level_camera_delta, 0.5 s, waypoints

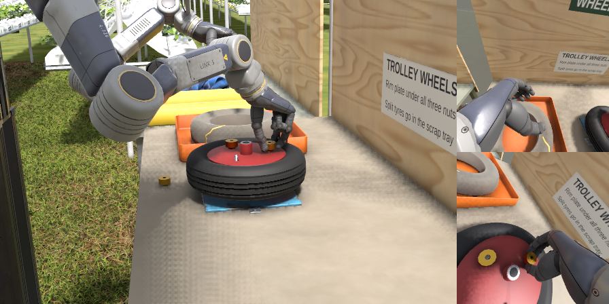R 77 349 1199, -1 100 0, 79 1 62, 18, tips 13 31 124, 24 65 125, 5 62 124, -10 41 58, -22 41 53. L -1 215 1573, 30 73 -61, -93 6 -37, 65, tips 15 -7 124, 21 -87 125, 4 -87 126, -13 -87 122, -28 -89 109. Base. Camera 457, -1 29 96, 100 3 0

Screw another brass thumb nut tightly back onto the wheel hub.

R498501503500626499485t505519494i498489497m500492496r500501498l500501498 L500501501500500500499t500500500i500499500m500499500r500500500 B500500500
